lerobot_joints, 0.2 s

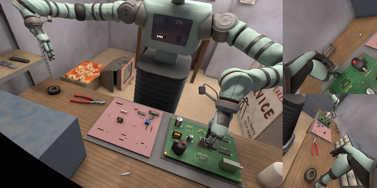R joints 2 80 18 88 144 -102 -31, 399 -500 202, -1 0 -100, 50 86 0, 81, tips 13 -10 103, 18 89 104, 3 90 105. L joints 61 68 -56 110 69 -78 84, 551 243 135, 0 -1 -100, -100 0 0, 9, tips 13 -27 105, 20 -49 106, 5 -49 105. Torso joints 222. Camera 888 86 525, -76 -18 -62, -32 94 11
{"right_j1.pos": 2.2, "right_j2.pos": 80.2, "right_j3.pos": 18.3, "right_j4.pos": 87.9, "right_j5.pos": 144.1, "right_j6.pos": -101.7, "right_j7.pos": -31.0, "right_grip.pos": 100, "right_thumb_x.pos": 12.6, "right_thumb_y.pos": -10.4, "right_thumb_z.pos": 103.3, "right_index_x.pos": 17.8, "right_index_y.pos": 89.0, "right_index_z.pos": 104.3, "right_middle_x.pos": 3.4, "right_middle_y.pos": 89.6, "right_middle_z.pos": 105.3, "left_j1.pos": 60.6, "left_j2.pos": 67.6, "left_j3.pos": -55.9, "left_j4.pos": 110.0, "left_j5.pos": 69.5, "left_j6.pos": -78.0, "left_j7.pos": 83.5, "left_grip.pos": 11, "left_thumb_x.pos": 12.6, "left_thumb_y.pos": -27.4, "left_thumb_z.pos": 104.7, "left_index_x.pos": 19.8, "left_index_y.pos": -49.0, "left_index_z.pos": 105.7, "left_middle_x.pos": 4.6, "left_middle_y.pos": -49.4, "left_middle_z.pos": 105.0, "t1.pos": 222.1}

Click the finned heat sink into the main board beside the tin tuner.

{"right_j1.pos": 2.3, "right_j2.pos": 80.2, "right_j3.pos": 18.2, "right_j4.pos": 87.9, "right_j5.pos": 144.0, "right_j6.pos": -101.7, "right_j7.pos": -31.0, "right_grip.pos": 100, "right_thumb_x.pos": 12.6, "right_thumb_y.pos": -10.3, "right_thumb_z.pos": 103.3, "right_index_x.pos": 17.8, "right_index_y.pos": 89.0, "right_index_z.pos": 104.3, "right_middle_x.pos": 3.4, "right_middle_y.pos": 89.6, "right_middle_z.pos": 105.3, "left_j1.pos": 57.0, "left_j2.pos": 68.7, "left_j3.pos": -55.8, "left_j4.pos": 108.4, "left_j5.pos": 66.2, "left_j6.pos": -73.1, "left_j7.pos": 80.5, "left_grip.pos": 0, "left_thumb_x.pos": 14.5, "left_thumb_y.pos": -41.1, "left_thumb_z.pos": 100.2, "left_index_x.pos": 18.4, "left_index_y.pos": -41.6, "left_index_z.pos": 102.8, "left_middle_x.pos": 4.4, "left_middle_y.pos": -43.6, "left_middle_z.pos": 102.2, "t1.pos": 222.0}
